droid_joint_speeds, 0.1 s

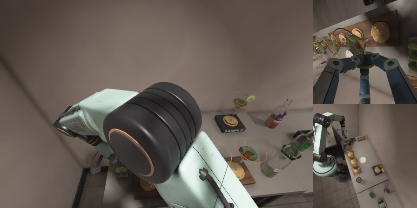R joints -50 37 86 -22 88 14, 337 286 225, -9 -60 -80, 68 55 -49, 4, tips 0 -9 146, 7 2 146, -12 6 147. Torso joints 311. Base. Camera 53 203 751, 75 -6 -66, -8 -100 0

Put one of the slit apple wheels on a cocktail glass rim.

[0.00, 0.00, 0.00, 0.00, 0.00, 0.00, 0.95, 0.000, -0.025, 0.004, 0.025, 0.012, 0.004, -0.032, 0.014, 0.005, 0.000, 0.000, 0.000, 0.00]
